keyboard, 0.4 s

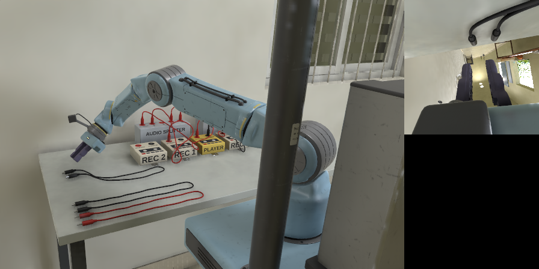R -400 463 1041, -60 64 -49, 62 -1 -78, 20. Base. Camera 519, 2 33 94, 100 -5 0

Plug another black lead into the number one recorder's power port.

> a10 f36 s5
